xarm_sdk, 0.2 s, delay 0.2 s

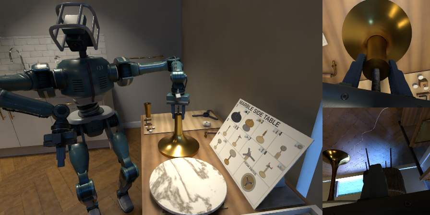R 443 -205 122, 55 -18 -82, 32 95 0, 0. L 445 356 185, 1 0 -100, -74 -67 -1, 40. Base. Camera 1147 -142 559, -82 46 -35, 50 86 -4
right.set_servo_cartesian([443.4, -204.8, 122.3, -179.9, 35.2, 161.6])
right.set_gripper_position(0)
left.set_servo_cartesian([445.1, 355.9, 185.2, -179.5, -0.2, -47.9])
left.set_gripper_position(306)
base.move(0.0, 0.0, 0.0)

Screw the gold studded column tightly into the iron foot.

right.set_servo_cartesian([443.5, -204.9, 122.8, -179.9, 35.2, 161.6])
left.set_servo_cartesian([445.2, 355.9, 185.2, -179.6, -0.1, -59.0])
left.set_gripper_position(0)
base.move(-0.1, 0.0, 0.0)
